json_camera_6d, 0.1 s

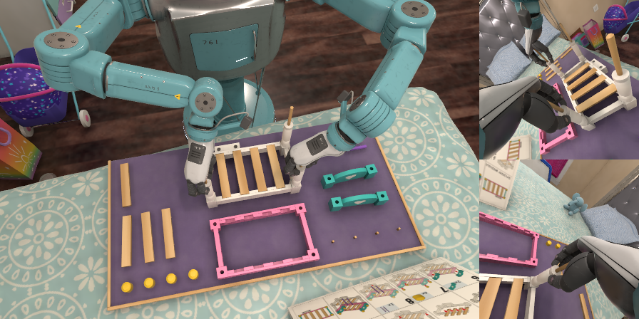R -81 55 770, 4 45 89, -36 84 -40, 17, tips 15 31 124, 24 62 125, 7 63 125. L 151 18 780, 4 44 90, 95 -28 10, 17, tips 16 -30 124, 24 -63 125, 6 -61 125. Base. Camera 876, -3 -45 -89
{"right": {"position": [-0.081, 0.055, 0.770], "rotation": [0.932, 0.304, -0.197, -0.360, 0.841, -0.404], "gripper": 0.017, "thumb": [0.015, 0.031, 0.124], "index": [0.024, 0.062, 0.125], "middle": [0.007, 0.063, 0.125]}, "left": {"position": [0.151, 0.018, 0.780], "rotation": [-0.299, -0.852, 0.430, 0.954, -0.283, 0.102], "gripper": 0.017, "thumb": [0.016, -0.030, 0.124], "index": [0.024, -0.063, 0.125], "middle": [0.006, -0.061, 0.125]}, "base": [0.000, 0.000, 0.000]}

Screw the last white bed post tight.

{"right": {"position": [-0.081, 0.054, 0.771], "rotation": [0.667, 0.655, -0.354, -0.744, 0.608, -0.277], "gripper": 0.002, "thumb": [0.017, 0.042, 0.121], "index": [0.023, 0.057, 0.123], "middle": [0.006, 0.059, 0.123]}, "left": {"position": [0.151, 0.019, 0.780], "rotation": [0.167, -0.887, 0.430, 0.985, 0.133, -0.107], "gripper": 0.002, "thumb": [0.015, -0.038, 0.122], "index": [0.023, -0.057, 0.123], "middle": [0.006, -0.057, 0.124]}, "base": [0.000, 0.000, 0.000]}
